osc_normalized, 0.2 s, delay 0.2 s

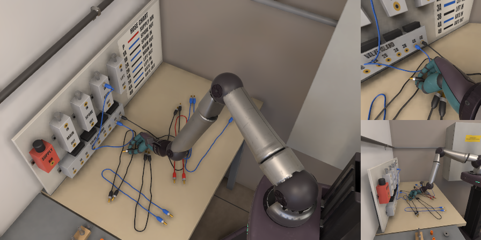R 651 -198 12, 69 34 -64, 44 -90 0, 2, tips 16 35 124, 16 59 125, 6 45 63, -10 43 56, -21 41 51. Base. Camera 245 507 1280, 16 -57 -80, -96 -27 0

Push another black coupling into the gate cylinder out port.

[-0.002, -0.009, 0.060, -0.002, 0.007, -0.023, 1.00, 0.000, 0.000, 0.000, 0.000, 0.000, 0.000, 0.000, 0.000, 0.000, 0.000, 0.000, 0.000, 0.000, 0.000, 0.000, 0.000, 0.000, 0.000]
